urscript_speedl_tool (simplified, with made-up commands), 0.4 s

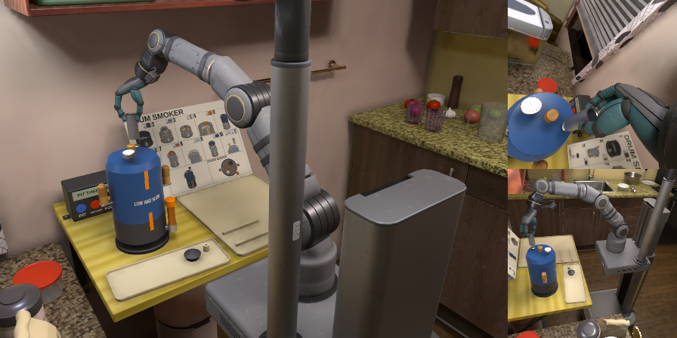R -325 358 1086, 1 100 -1, -98 1 18, 22, tips 13 22 105, 20 55 105, 5 57 106. Base. Camera 718, 0 43 90, 100 0 0

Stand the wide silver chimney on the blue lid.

speedl(in_tool([-0.001, 0.000, 0.017, 0.00, 0.00, 0.00]), a=5)
rq_move(233)
set_thumb([0.000, 0.000, 0.000])
set_index([0.000, 0.000, 0.000])
set_middle([0.000, 0.000, 0.000])
set_base([0.000, 0.000, 0.000])
